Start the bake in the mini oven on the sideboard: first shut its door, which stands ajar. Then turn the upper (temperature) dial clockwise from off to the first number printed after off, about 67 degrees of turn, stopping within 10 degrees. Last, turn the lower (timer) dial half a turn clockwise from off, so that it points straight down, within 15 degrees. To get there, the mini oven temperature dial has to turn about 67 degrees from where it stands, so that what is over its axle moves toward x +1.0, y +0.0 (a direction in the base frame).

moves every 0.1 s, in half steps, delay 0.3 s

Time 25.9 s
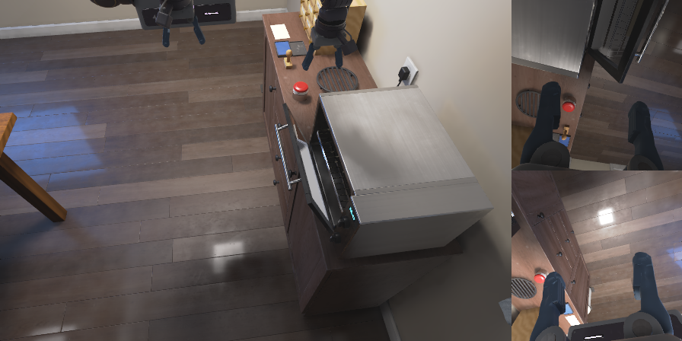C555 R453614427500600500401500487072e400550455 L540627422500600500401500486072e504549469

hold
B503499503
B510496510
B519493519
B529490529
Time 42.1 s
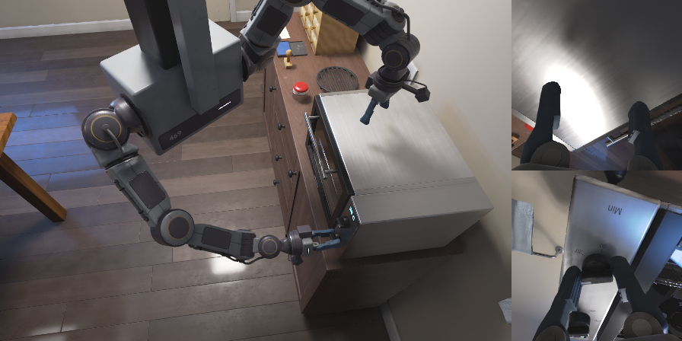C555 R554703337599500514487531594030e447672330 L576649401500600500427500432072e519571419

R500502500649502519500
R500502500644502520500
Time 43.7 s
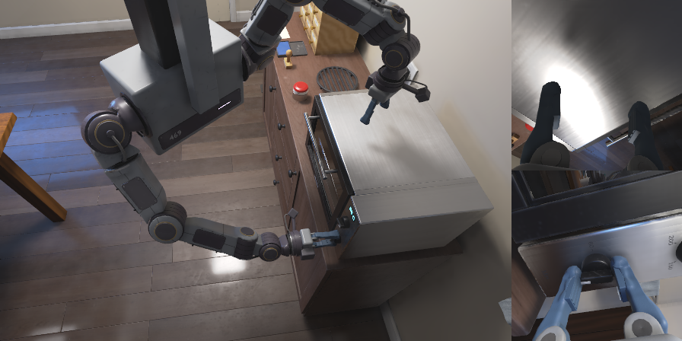C555 R554703337599500513499400505030e443680337 L577649401500600500427500432072e519571419

hold
R496500499500500500524
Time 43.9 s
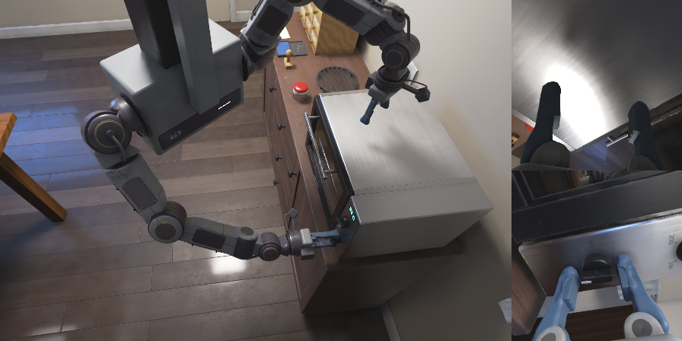C555 R554703336599500513499400505047e443680337 L577649401500600500427500432072e519571419

R470498495
R436496491
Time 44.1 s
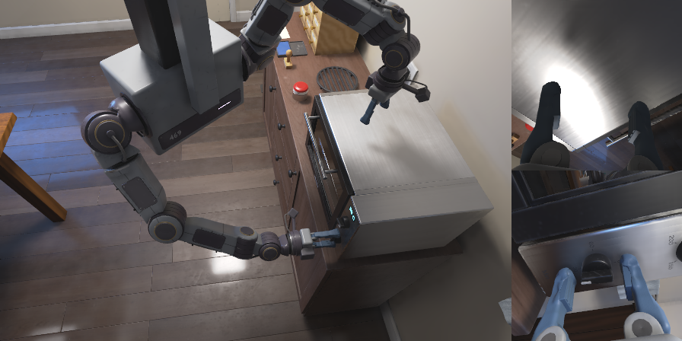C555 R554703337599500513499400505048e443680337 L577649401500600500427500432072e519571419

R400490487
R379482485
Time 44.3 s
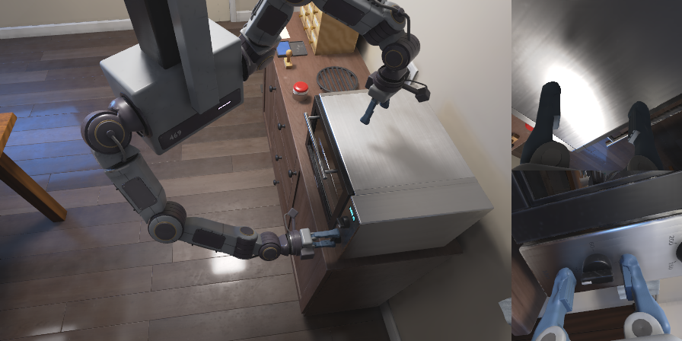C555 R554703337599500513499400505048e442680337 L577649401500600500427500432072e519571419

R383476486
R403472488
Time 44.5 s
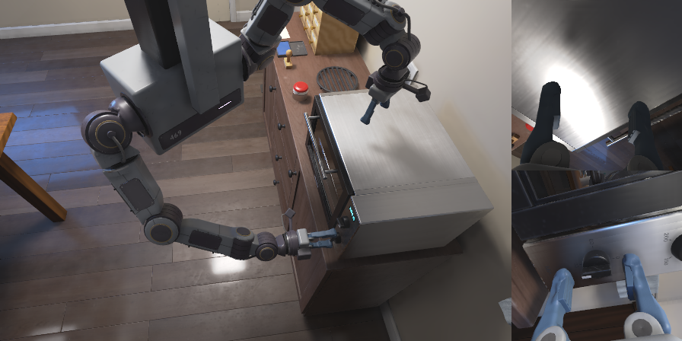C555 R548703336599500513500400505061e433682334 L577649401500600500427500432072e519571419

R438478492
hold
